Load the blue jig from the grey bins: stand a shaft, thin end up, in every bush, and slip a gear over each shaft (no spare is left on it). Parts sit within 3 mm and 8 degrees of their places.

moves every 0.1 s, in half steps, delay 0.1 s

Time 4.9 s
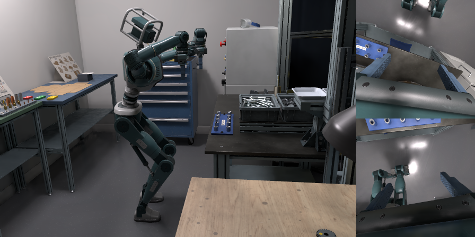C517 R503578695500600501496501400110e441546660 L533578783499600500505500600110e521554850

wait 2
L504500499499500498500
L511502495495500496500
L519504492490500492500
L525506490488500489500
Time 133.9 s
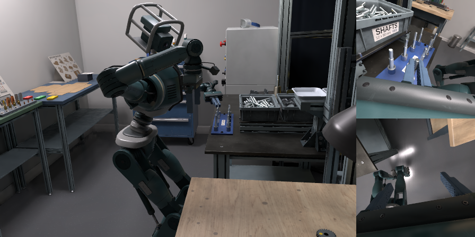C517 R509578536500600501472501404110e440546517 L554626712518532407402499480009e470598769

L499512506
L496512505
L496512505
L497510507
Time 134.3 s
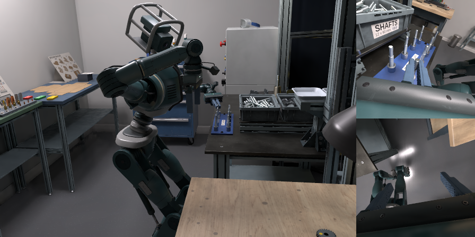C517 R509578536500600501472501404110e440546517 L554628712518533407402499480009e470598769

L499508506504500502500
hold
hold
L501500502500500500500
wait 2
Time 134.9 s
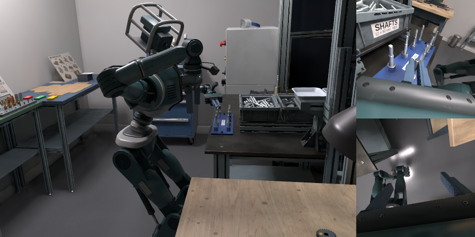C517 R509578536500600501472501404110e440546517 L554628712518532407402499480009e470598769

hold
L500500500500500500500
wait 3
L500500500500500500524
hold
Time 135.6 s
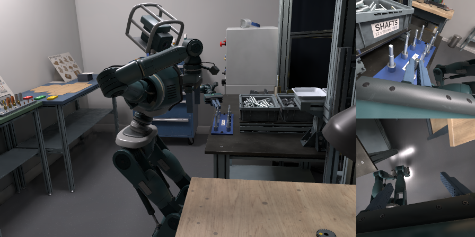C517 R509578537500600501472501404110e440546517 L554628712518532407402499481009e470598769

hold
hold
hold
hold
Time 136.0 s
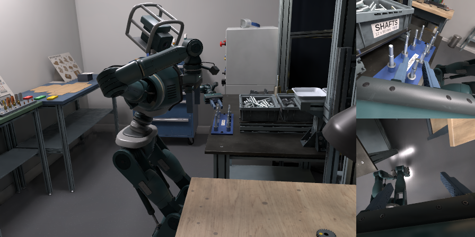C517 R509578537500600501472501404110e440546517 L554628712518532407402499481032e470598769

L500498500
L499492503503500501500
L499484503506498506500
L503466501506496516500
L508448497506490530500
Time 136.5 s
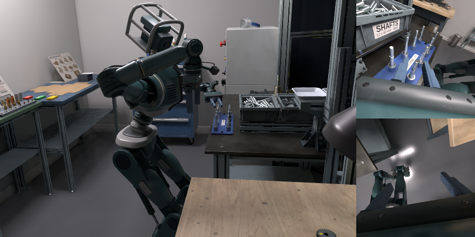C517 R509578537500600501472501404110e440546517 L554626713518535408402497479032e470597769

L513442498509482552500e521448520
L518444498512474571500e536440521
L524446496515466584500e548438521
L531450496515458586500e559444516
